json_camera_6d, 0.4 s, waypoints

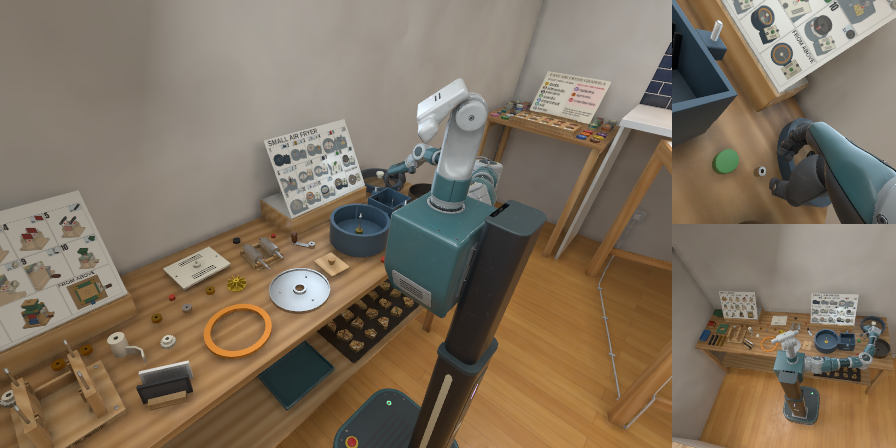R 266 -168 1612, 2 73 68, -91 -27 32, 32, tips 15 24 125, 24 70 125, 6 71 125, -10 40 66, -21 39 60. Base. Camera 815, 5 -83 -55
{"arm": {"position": [0.266, -0.168, 1.612], "rotation": [-0.422, 0.621, -0.661, -0.907, -0.274, 0.321], "gripper": 0.032, "thumb": [0.015, 0.024, 0.125], "index": [0.024, 0.070, 0.125], "middle": [0.006, 0.071, 0.125], "ring": [-0.010, 0.040, 0.066], "little": [-0.021, 0.039, 0.060]}, "base": [0.000, 0.000, 0.000]}

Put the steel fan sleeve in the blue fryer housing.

{"arm": {"position": [0.266, -0.121, 1.642], "rotation": [-0.426, 0.624, -0.656, -0.905, -0.276, 0.325], "gripper": 0.032, "thumb": [0.015, 0.023, 0.124], "index": [0.024, 0.071, 0.125], "middle": [0.006, 0.071, 0.125], "ring": [-0.010, 0.040, 0.066], "little": [-0.021, 0.039, 0.059]}, "base": [0.000, 0.000, 0.000]}
